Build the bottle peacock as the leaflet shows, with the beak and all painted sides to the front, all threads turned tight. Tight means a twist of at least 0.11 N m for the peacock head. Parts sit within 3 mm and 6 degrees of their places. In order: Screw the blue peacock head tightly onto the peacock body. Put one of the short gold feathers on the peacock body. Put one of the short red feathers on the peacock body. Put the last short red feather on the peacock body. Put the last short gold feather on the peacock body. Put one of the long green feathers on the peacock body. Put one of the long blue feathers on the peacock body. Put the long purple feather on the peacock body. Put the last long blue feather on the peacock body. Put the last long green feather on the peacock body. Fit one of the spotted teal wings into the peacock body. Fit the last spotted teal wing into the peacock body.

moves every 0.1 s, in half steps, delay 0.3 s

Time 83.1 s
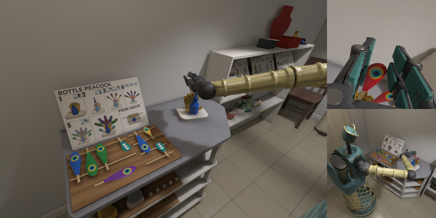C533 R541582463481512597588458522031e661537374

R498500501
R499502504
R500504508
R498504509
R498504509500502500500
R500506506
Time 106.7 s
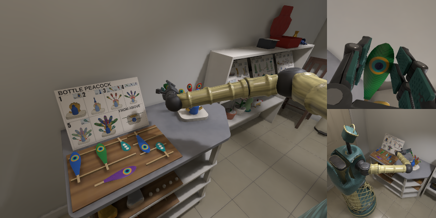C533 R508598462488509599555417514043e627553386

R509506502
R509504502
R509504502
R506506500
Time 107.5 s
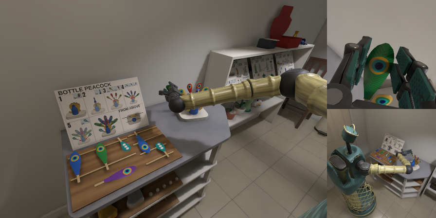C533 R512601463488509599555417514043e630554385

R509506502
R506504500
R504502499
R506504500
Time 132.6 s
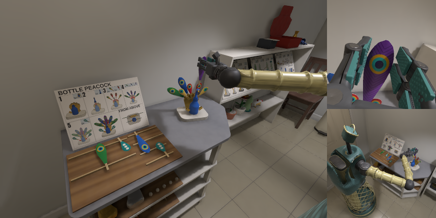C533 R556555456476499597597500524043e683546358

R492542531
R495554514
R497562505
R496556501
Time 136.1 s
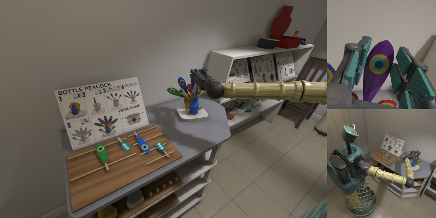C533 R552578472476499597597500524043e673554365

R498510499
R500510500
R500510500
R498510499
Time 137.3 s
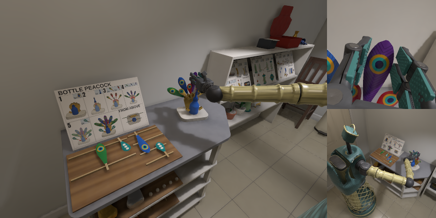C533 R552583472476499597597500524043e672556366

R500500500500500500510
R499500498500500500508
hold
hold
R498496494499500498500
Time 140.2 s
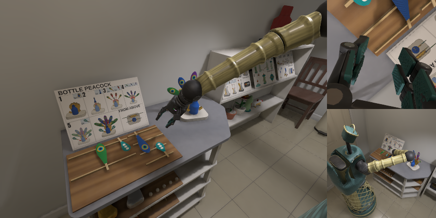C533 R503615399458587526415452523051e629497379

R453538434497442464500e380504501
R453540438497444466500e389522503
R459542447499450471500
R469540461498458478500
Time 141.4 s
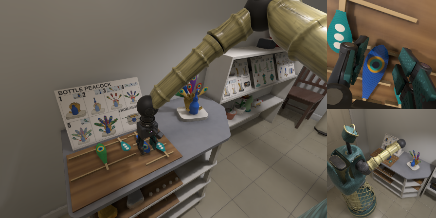C533 R484635373497600504415500447051e573495380

R502500499
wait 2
R500500500
hold
R500500500
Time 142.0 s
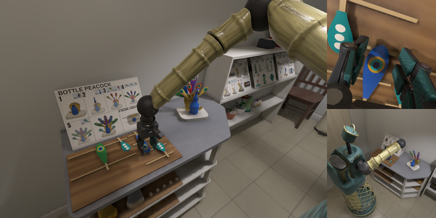C533 R484635373497600505415500447051e573495380

R501506502
R499516504
R499522504
R499522504
R501516502
R499510498
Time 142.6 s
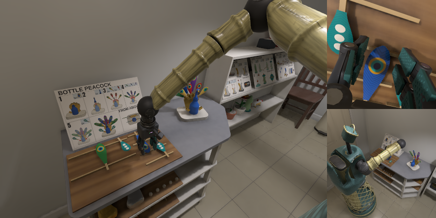C533 R484637374497600505415500447051e573496381

R499508498
hold
R500508500500500500490
R500508500500500500490
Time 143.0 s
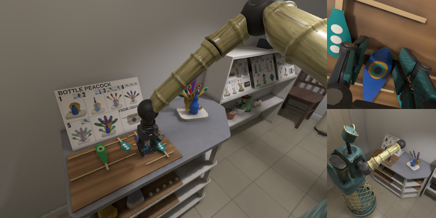C533 R484640375497600505415500447051e572499381

R500508500500500500490
R500510500498500501490
hold
R500510500500500500500
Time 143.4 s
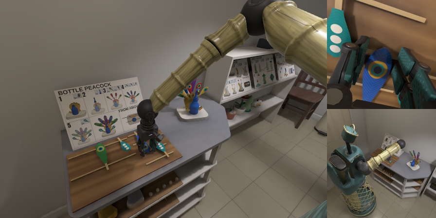C533 R484640374497600505415500447043e572499381

hold
hold
R499496498
R502482499500498500500
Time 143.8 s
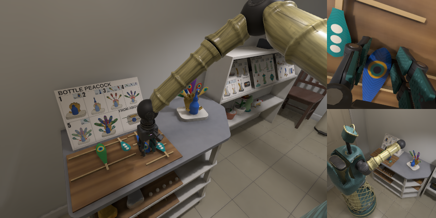C533 R484640375497600505415500447043e572499381

R507462504505492497500
R522446511513482493500
R549436528522468488500
R576434544527458485500e531416469
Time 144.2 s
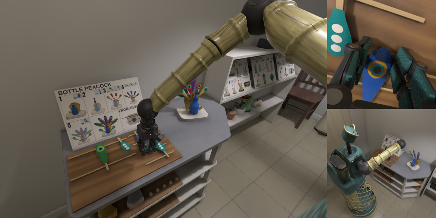C533 R484639375497600505416500446043e573498381

R589434553530456482500
R591436554534456479500
R593438554535454474500
R593438554534456472500
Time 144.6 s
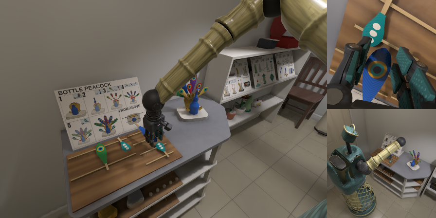C533 R495626381502598519430515430043e578483376

R593438556534456472500
R593440554534458472500e537442461
R595440555537458469500e538450463
R595440555537458467500e536452464
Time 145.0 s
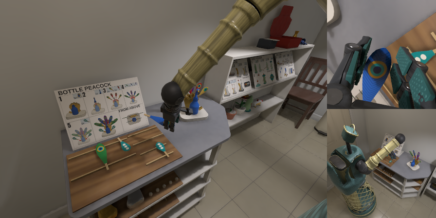C533 R515612393507589545462544418043e586466367

R593438556537460467500e536458465
R591440554537462467500e539466469
R593440556538462465500e542472470
R595440555538464463500e543476474
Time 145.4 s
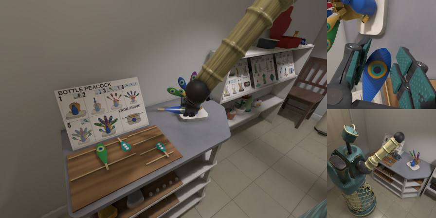C533 R536598405506573569501569427043e596454359

R593440556538466463500e541480477
R593440556540468463500e542484480
R592440556540470463500e539490483
R592440558540472463500e535492484
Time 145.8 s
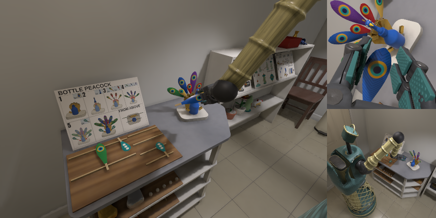C533 R557585417499551586539580454043e606447352

R592442558537474461500e489488489
R590444559537476461500e468490496
R573452555532480467500
R555466550526486474500
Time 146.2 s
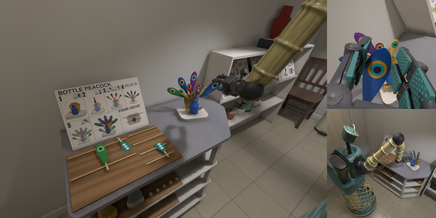C533 R577572430487526596568573489043e615444348

R536478542518490483500
R516490531511494489500e503512512
R504496514e504508507
R501498502
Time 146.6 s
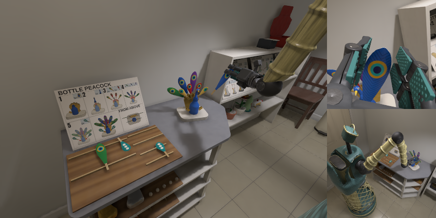C533 R593561442476507597583553517043e611443348

hold
hold
hold
hold
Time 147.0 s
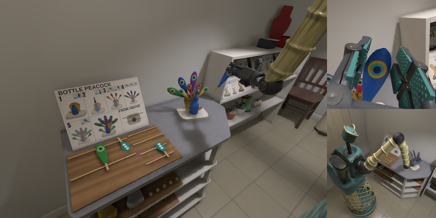C533 R596560446474504596585547522043e611445349

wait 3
R491498521
R485496543
R481496561e488514518
R481498569e489518522
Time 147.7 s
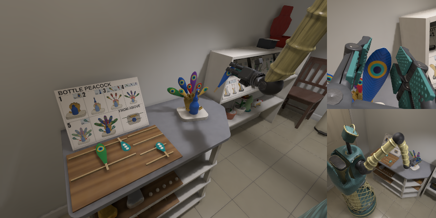C533 R596560447474504596585548521043e611445349

R483498575e485524523
R480500574e483526523
R478504572e482528527
R475510569e479532530
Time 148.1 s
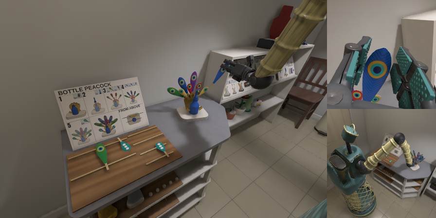C533 R592560461474504596585548522043e608448354

R474524548e477536531
R472538526e477538531
R469548508e477538531
R468552498e475540529
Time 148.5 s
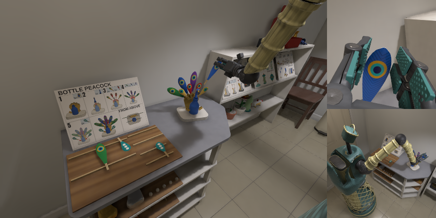C533 R587562477473504596585548522043e605455360

R472546495e479534524
R480536495e486526518
R488524495e491518513
R491516496e494512508
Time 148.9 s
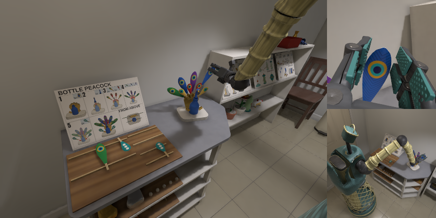C533 R580573479474504596585548521043e599463366

hold
hold
hold
hold
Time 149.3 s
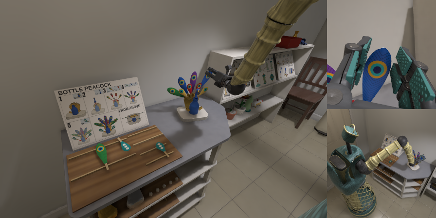C533 R578578478474504596585548521043e597468369

hold
R498502499
R497504497
R495506497
R495506497
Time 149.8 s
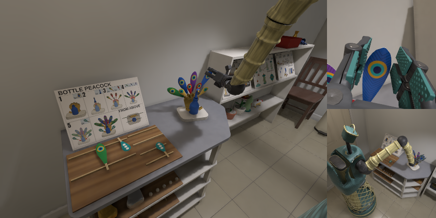C533 R578578478474504596585548521043e597468369

R494508500
R493510498
R495508497
R495508497
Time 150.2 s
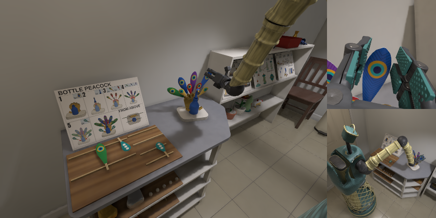C533 R577579478474504596585548521043e596469370

R495508497
R495510497
R493510498
R493510498
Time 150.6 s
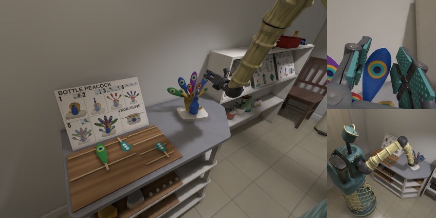C533 R576582478474504596585548522043e595470371

R493508498
R495508497e501508504
R496506499e503506503
R496506499e501506504
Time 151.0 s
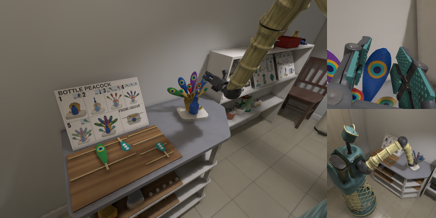C533 R575584477474504596585548521043e594472372

R496504499
R499498498
hold
hold
